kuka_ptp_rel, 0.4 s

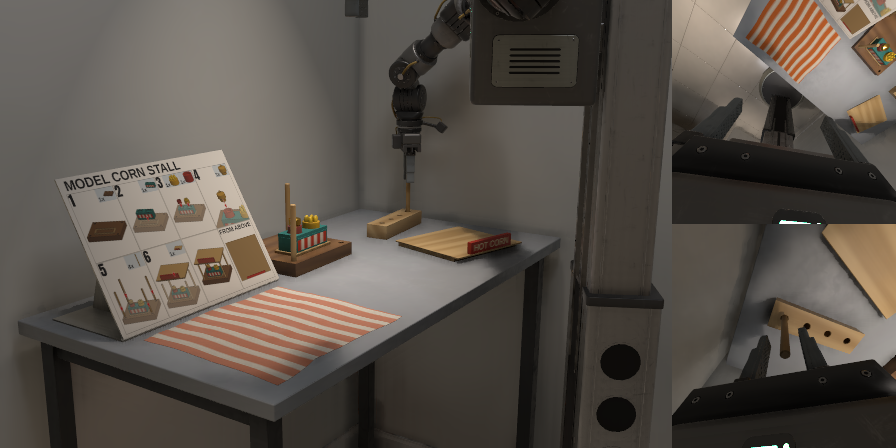R joints 67 82 -111 59 -49 18 63, 279 -776 130, 0 0 -100, -21 98 0, 40. L joints 134 12 -85 129 -70 41 -143, 312 56 545, 0 0 -100, 0 -100 0, 110. Torso joints 906. Base. Camera 144 1375 519, 15 -96 -23, -99 -15 0

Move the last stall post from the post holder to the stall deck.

R: PTP_REL {A1 2.67, A2 -1.68, A3 -7.70, A4 -0.96, A5 4.69, A6 2.27, A7 2.90}
L: PTP_REL {A1 0.02, A2 -0.14, A3 -0.13, A4 -0.36, A5 -0.11, A6 0.06, A7 -0.30}
